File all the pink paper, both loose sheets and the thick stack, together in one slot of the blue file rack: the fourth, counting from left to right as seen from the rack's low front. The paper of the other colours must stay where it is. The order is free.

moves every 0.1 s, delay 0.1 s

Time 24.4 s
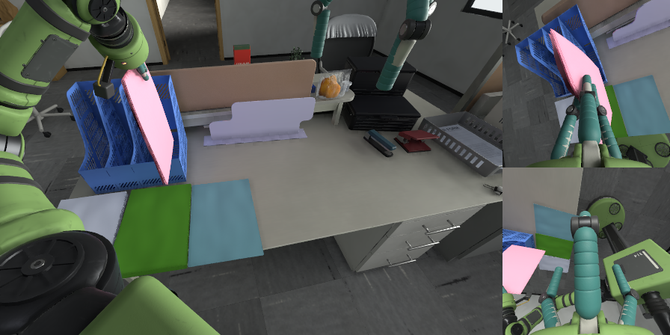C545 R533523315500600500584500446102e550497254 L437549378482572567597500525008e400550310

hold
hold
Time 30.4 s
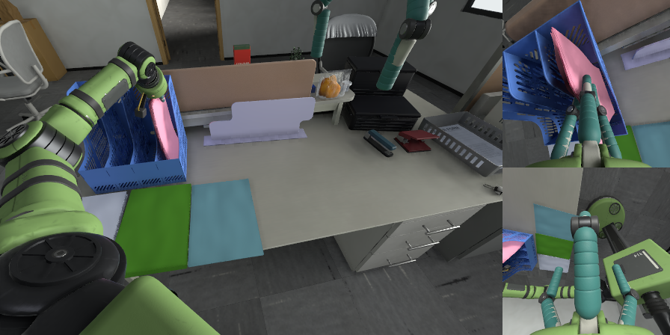C545 R533523315500600500584500446102e550497254 L422586423482572567597499526008e410561320

L506506501
L508504502
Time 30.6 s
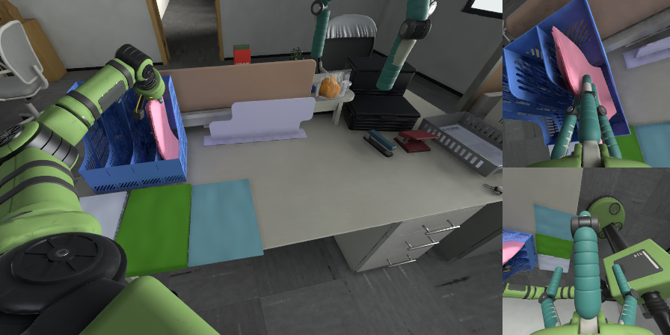C545 R533523315500600500584500446102e550497255 L421587423482572567597500526008e409561320

L505502501
hold
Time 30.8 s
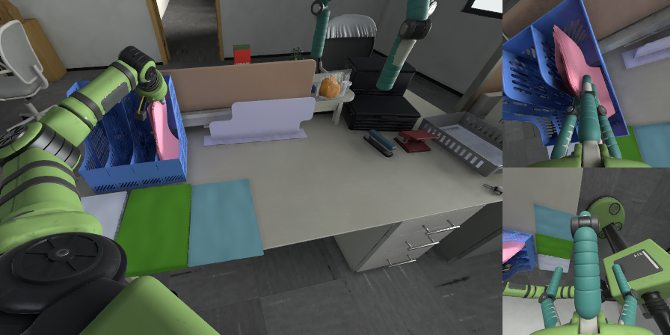C545 R533523315500600500584500446102e550497255 L422588423482572567597500526008e410562320

hold
hold
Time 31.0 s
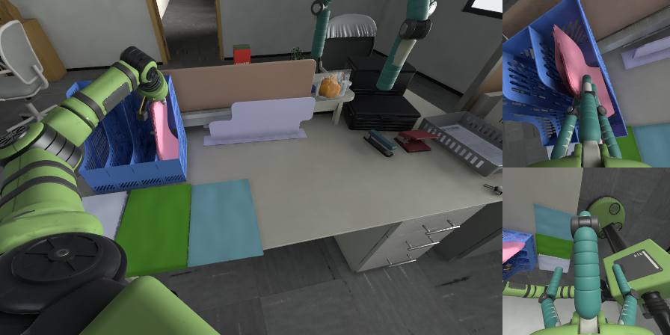C545 R533523315500600500584500446102e549497254 L423588423482572567597500526008e409562320

hold
hold
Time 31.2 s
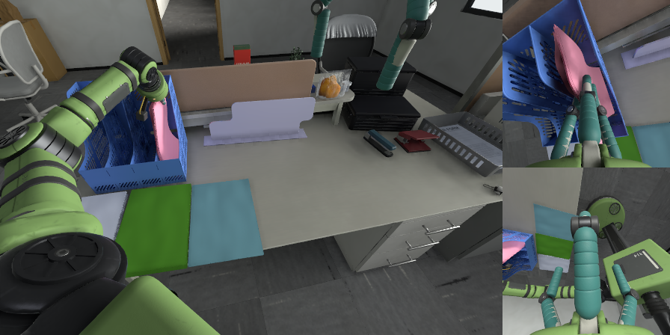C545 R533523315500600500584500446102e550497255 L423588423482572567597500526008e410562320

hold
L500500500500500500522
hold
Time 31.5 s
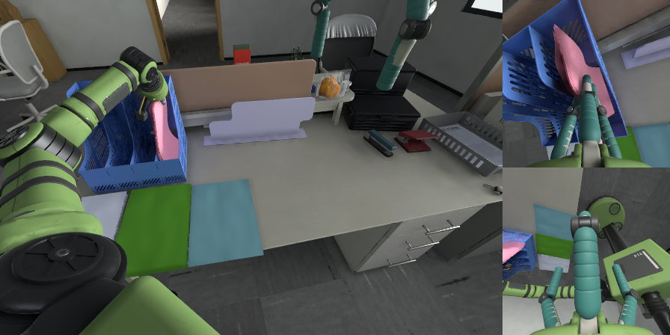C545 R533523315500600500584500446102e549497254 L423588423482572567597500526008e409562320

hold
hold
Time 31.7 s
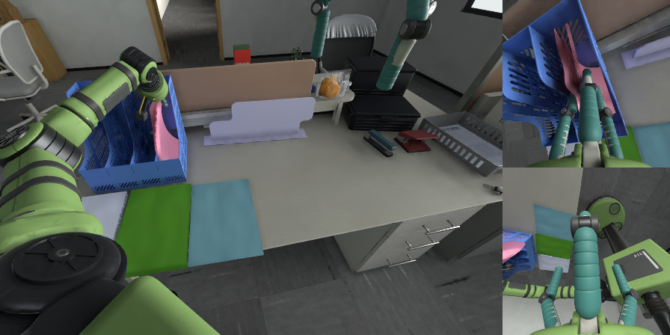C545 R533523315500600500584500446102e550497255 L423588423482572567597500526031e410562320

L500501500
hold
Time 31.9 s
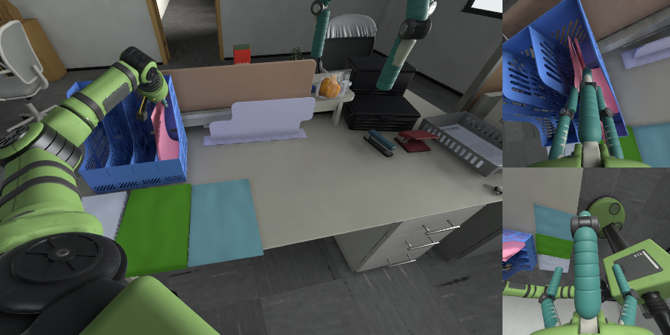C545 R533523315500600500584500446102e549497255 L423588423482572567597500526030e409562320

L500501499
L500497497
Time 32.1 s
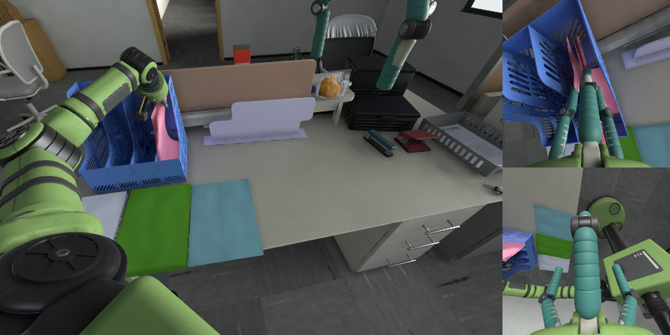C545 R533523315500600500584500446102e549497255 L423589423482572567597500526030e409562320

L501490494
L503479489
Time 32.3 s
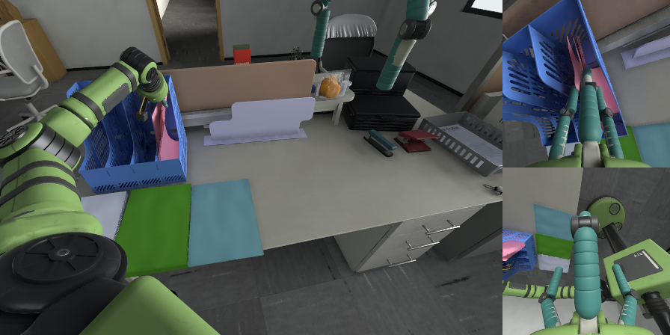C545 R533523315500600500584500446102e550497254 L423588422482572567597500526030e409562320

L505469483500500500514
L507462478
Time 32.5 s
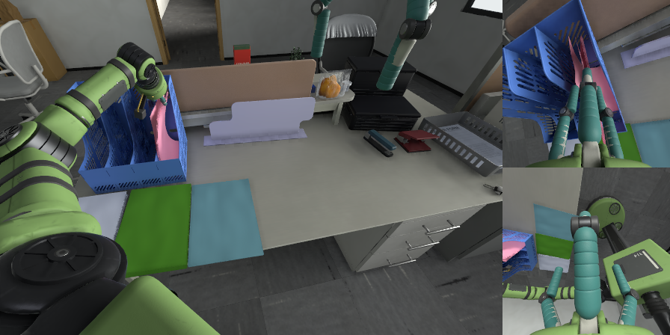C545 R533523315500600500584500446102e550497254 L423586421482572567597500526030e408561319

L507459475500500500540
L508459472500500500538
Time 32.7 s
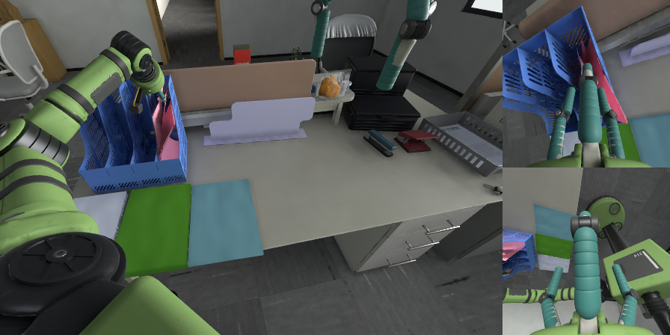C545 R533523315500600500584500446102e549497255 L425577417482572567597500526048e407559318

L508459470500500500540
L507464473500500500524
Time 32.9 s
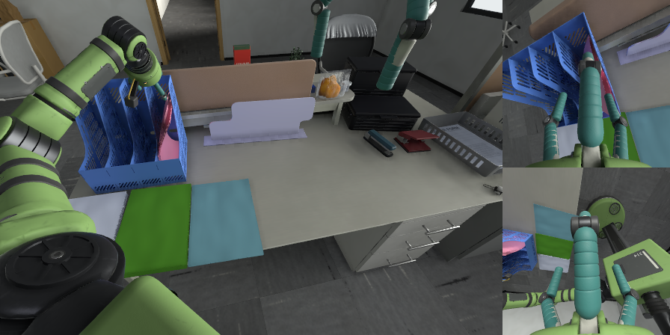C545 R533523315500600500584500446102e549497255 L426570412482572567597500526091e405557317

L505472479
L503484488
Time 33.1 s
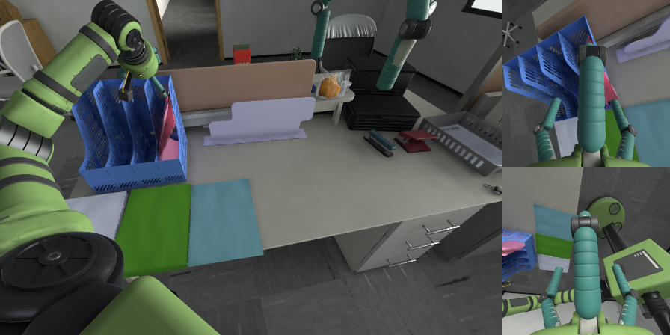C545 R533523315500600500584500446102e549497255 L427564407482571568597500526102e404555316

hold
hold
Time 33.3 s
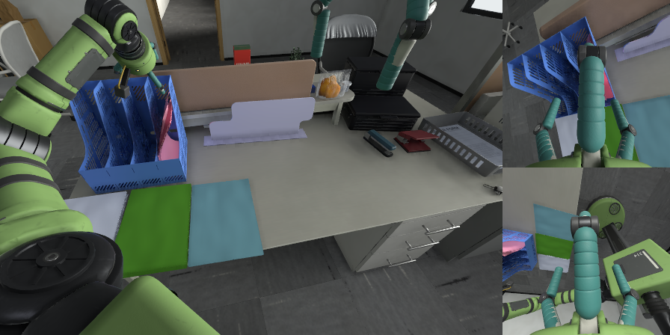C545 R533523315500600500584500446102e549497255 L428561405482572567597500526102e404554316

hold
hold
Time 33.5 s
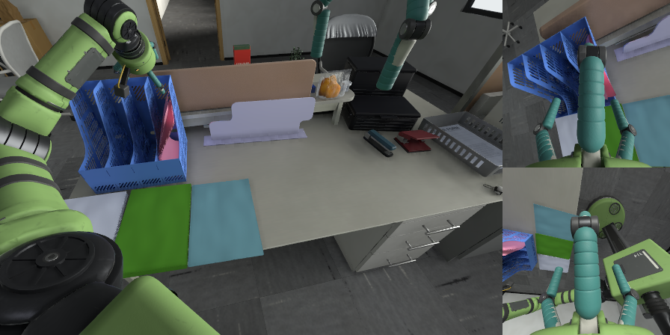C545 R533523315500600500584500446102e549497255 L428561405482572567597500526102e404554315

hold
hold
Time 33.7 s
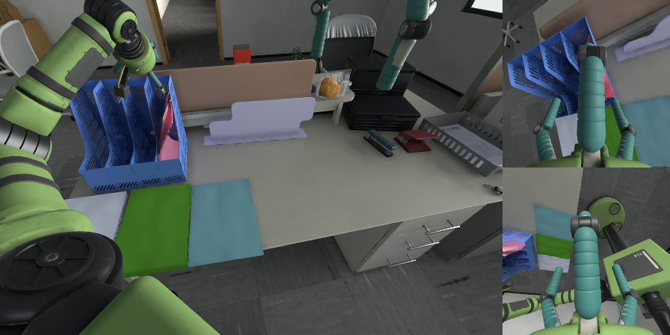C545 R533523315500600500584500446102e550497255 L428561405482572567597500526102e404554316

hold
hold
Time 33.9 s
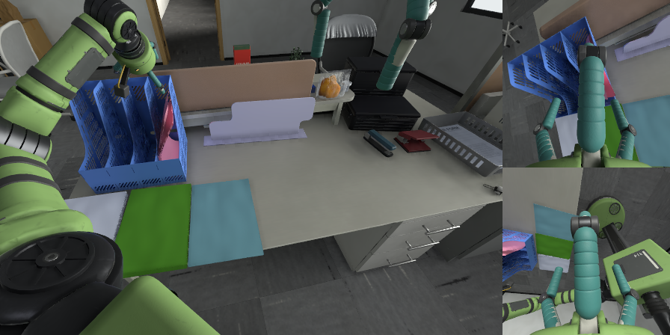C545 R533523315500600500584500446102e549497255 L428561405482572567597500526102e404554316

hold
hold
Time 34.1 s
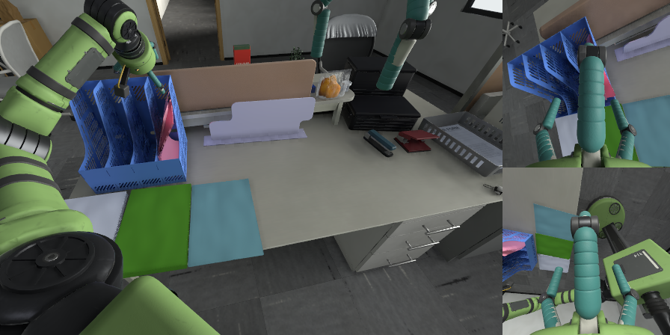C545 R533523315500600500584500446102e550497254 L428561405482572567597500526102e404554315

hold
hold
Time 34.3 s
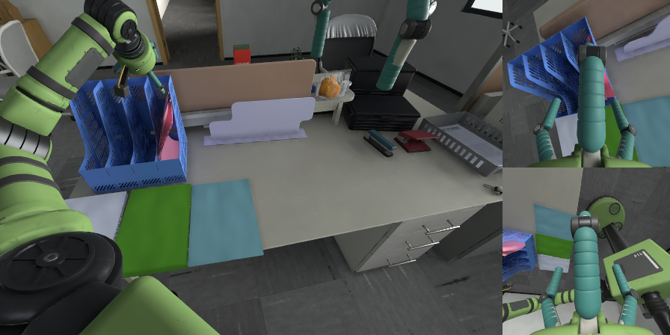C545 R533523315500600500584500446102e549497255 L428561405482572567597500526102e404554316

hold
hold
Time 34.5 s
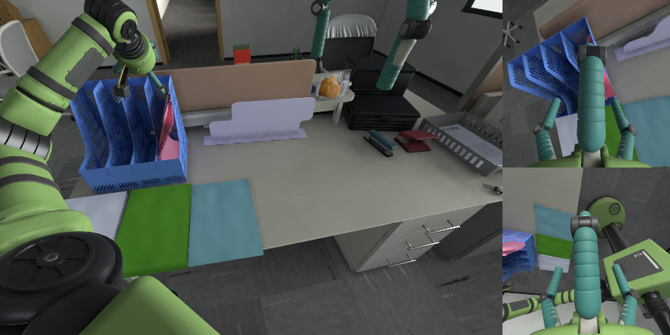C545 R533523315500600500584500446102e549497255 L428561405482572567597500526102e404554316

hold
hold
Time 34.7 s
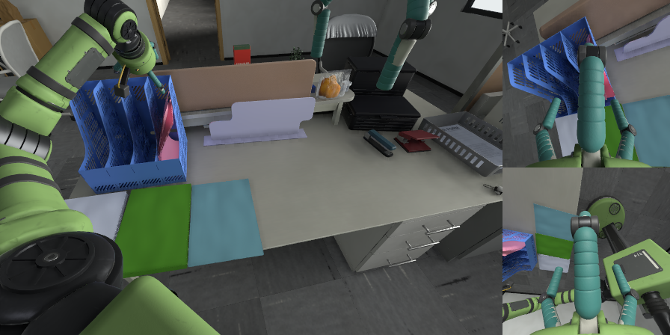C545 R533523315500600500584500446102e549497255 L428561405482572567597500526102e404554316

hold
hold
